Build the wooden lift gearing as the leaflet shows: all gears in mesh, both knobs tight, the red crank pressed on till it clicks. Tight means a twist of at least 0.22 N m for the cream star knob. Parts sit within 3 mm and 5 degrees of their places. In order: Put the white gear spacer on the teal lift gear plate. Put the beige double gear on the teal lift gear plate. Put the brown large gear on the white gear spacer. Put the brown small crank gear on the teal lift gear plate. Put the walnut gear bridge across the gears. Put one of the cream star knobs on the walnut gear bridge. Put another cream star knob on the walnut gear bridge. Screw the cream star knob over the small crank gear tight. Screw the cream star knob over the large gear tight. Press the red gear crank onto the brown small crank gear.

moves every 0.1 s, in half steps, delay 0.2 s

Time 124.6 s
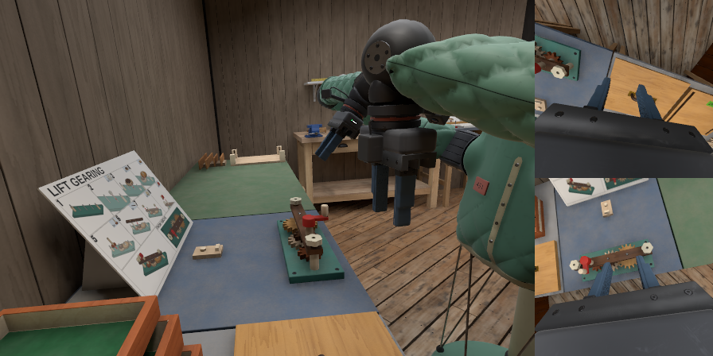C514 R533538440438578497496500600043e571495567 L543544349500600500516500401046e616536259

hold
hold
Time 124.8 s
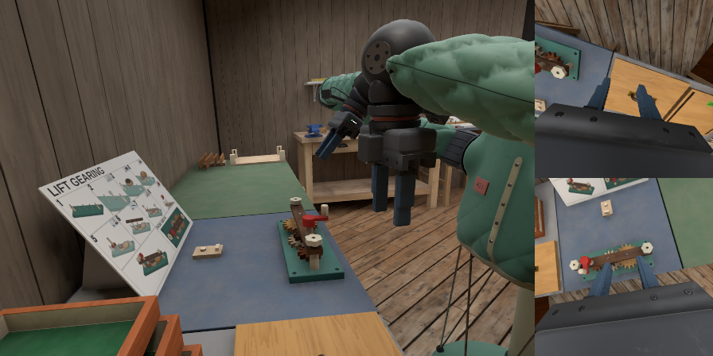C514 R533538440438578498496500600043e571495567 L543544349500600500516500401046e616536259

done
